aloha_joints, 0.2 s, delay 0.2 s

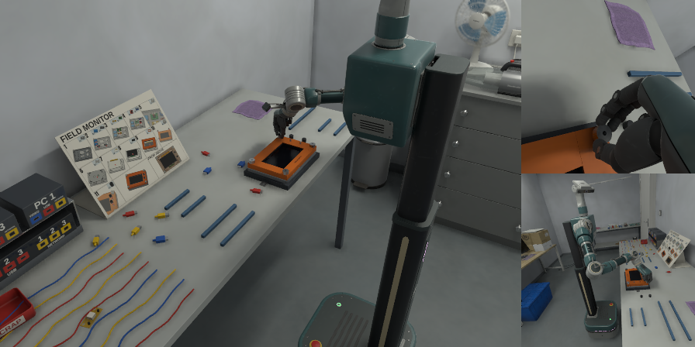R joints 18 46 -39 108 10 -85 82, 499 -272 870, 0 0 -100, 75 -66 0, 14, tips 15 32 124, 24 61 125, 6 62 125, -10 40 65, -21 39 59. Torso joints 801. Base. Camera -233 1048 1715, 44 -70 -57, -85 -52 -2
[0.313, 0.805, -0.673, 1.879, 0.172, -1.488, 1.429, 0.15, 0.015, 0.032, 0.124, 0.024, 0.061, 0.125, 0.006, 0.062, 0.125, -0.010, 0.040, 0.065, -0.021, 0.039, 0.059, 0.801, 0.000, 0.000, 0.000]

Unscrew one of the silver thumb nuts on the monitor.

[0.349, 1.085, -0.790, 1.857, 0.585, -0.839, 0.739, 0.00, 0.016, 0.045, 0.120, 0.023, 0.053, 0.123, 0.006, 0.056, 0.123, -0.010, 0.040, 0.061, -0.020, 0.039, 0.055, 0.801, 0.000, 0.000, 0.000]
